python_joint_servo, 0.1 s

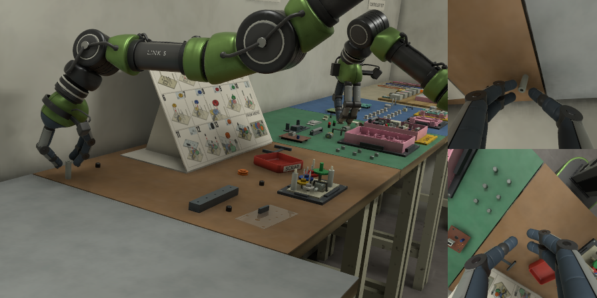R joints 3 -13 132 -26 -88 -145, 404 -288 119, 0 -1 -100, -70 71 0, 15, tips 0 -16 146, 12 16 147, -12 15 147. L joints 8 41 46 -21 -59 -108, 765 305 42, 20 -28 -94, 41 90 -18, 19, tips 0 19 145, 12 -17 147, -12 -17 146. Torso joints 620. Base. Camera -87 1169 391, 48 -84 -25, -86 -51 9
right.servo_j([0.059, -0.219, 2.302, -0.449, -1.530, -2.523])
right.gripper.move(0.015)
right.move_thumb(0.000, -0.016, 0.146)
right.move_index(0.012, 0.016, 0.147)
right.move_middle(-0.012, 0.015, 0.147)
left.servo_j([0.135, 0.715, 0.795, -0.363, -1.030, -1.886])
left.gripper.move(0.019)
left.move_thumb(0.000, 0.019, 0.145)
left.move_index(0.012, -0.017, 0.147)
left.move_middle(-0.012, -0.017, 0.146)
torso.move(0.620)
base.move(0.000, 0.000, 0.000)

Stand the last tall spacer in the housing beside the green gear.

right.move_thumb(0.000, -0.017, 0.146)
right.move_index(0.012, 0.015, 0.147)
right.move_middle(-0.012, 0.014, 0.146)
left.servo_j([0.135, 0.715, 0.796, -0.363, -1.030, -1.886])
left.gripper.move(0.010)
left.move_thumb(0.000, 0.014, 0.145)
left.move_index(0.012, -0.012, 0.147)
left.move_middle(-0.012, -0.012, 0.146)
